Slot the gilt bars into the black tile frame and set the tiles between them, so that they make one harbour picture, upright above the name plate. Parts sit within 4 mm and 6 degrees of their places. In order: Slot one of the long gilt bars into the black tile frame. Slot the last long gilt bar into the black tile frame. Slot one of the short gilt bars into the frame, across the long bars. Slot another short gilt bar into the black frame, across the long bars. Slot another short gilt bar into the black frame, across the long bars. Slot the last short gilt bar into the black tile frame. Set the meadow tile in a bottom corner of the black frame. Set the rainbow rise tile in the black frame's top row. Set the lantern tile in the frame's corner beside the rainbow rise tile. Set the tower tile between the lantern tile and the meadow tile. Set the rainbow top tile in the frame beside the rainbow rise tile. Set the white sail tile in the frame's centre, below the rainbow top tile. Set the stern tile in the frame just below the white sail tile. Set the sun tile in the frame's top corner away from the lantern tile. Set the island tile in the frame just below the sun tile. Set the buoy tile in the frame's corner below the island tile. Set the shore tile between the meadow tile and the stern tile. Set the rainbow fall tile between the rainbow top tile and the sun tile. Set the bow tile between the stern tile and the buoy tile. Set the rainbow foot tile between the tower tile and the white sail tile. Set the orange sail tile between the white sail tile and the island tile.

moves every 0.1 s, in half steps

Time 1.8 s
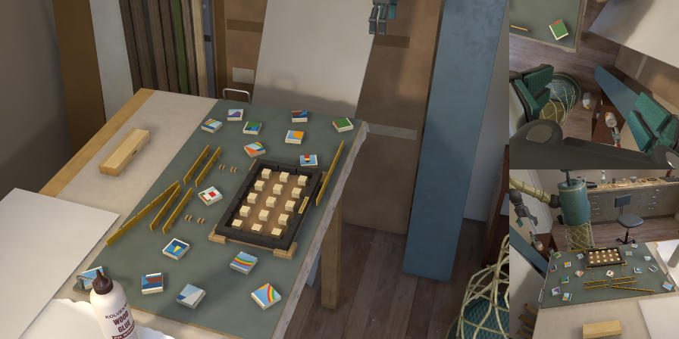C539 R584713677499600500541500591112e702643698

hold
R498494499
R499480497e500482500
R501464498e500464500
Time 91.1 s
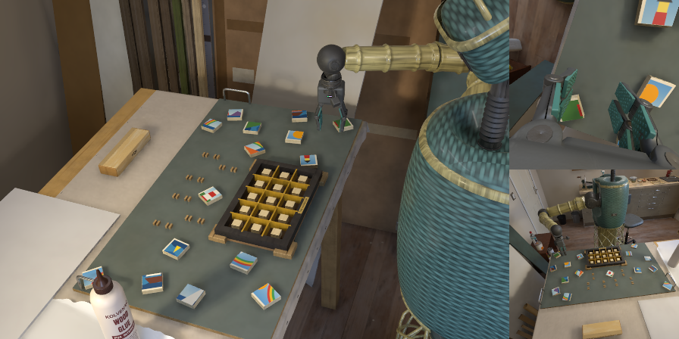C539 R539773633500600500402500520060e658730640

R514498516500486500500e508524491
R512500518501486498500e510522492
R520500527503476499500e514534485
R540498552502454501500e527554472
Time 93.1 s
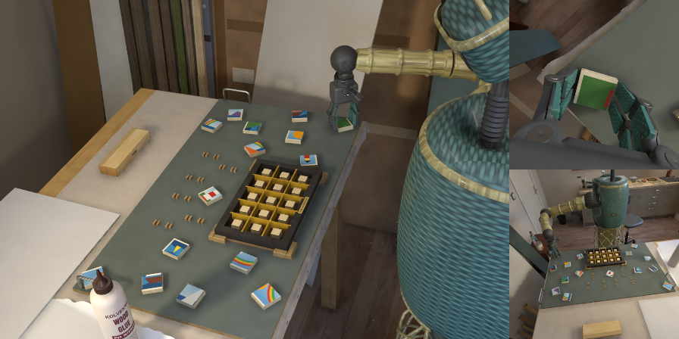C539 R551783649500600500404500474060e670736634

Re501504498
hold
hold
R500500500500500500486
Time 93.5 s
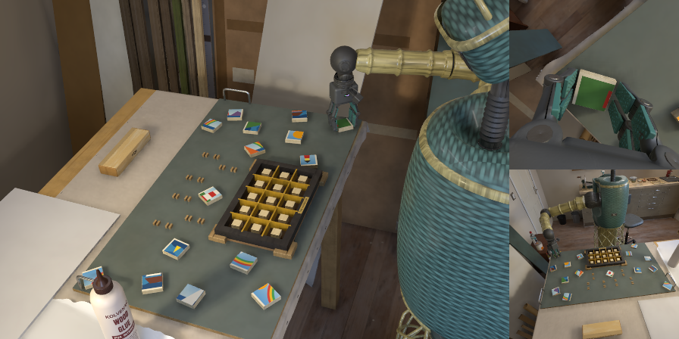C539 R551783649500600500404500473060e670736634

hold
hold
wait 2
R501498498500500500494
hold
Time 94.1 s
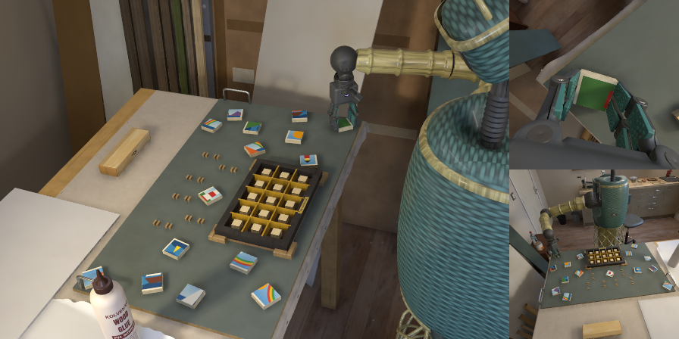C539 R551783649500600500404500474051e670736634

hold
hold
R496486495
R495472490
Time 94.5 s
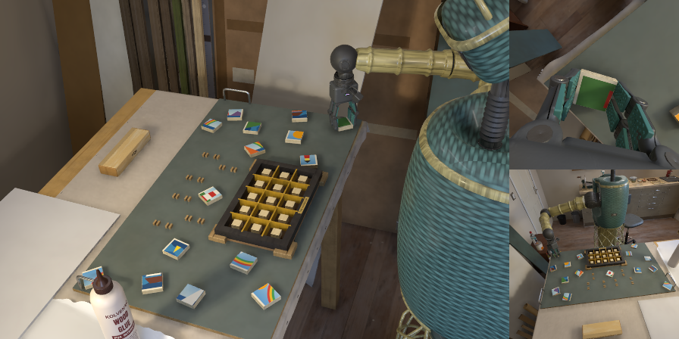C539 R551781648500600500404500474051e670736634

R487456472500504500500
R476446449500508500500e483452520
R462454423500510500500e470430528
R452474397498514499500e455420533
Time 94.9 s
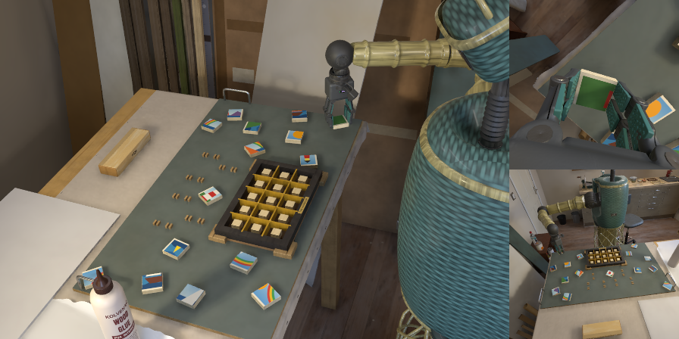C539 R545772635500600500402500480051e665726638

R447488387497516501500e445408533
R446496384499516502500
R447498387499516502500
R448498392497516501500
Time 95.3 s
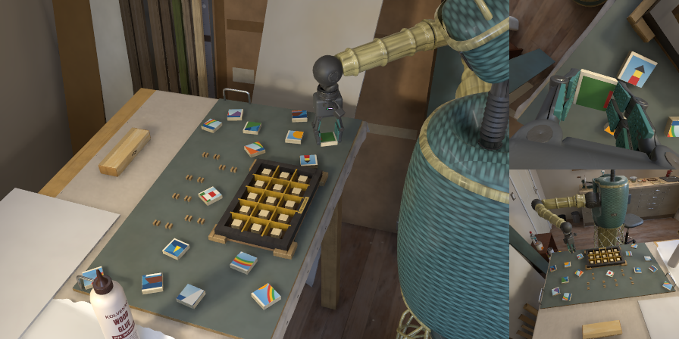C539 R533771611500600501400500492051e649702645

R450500394497516501500
R450502396497516501500
R450500396497516501500
R448498392499516502500e368414491
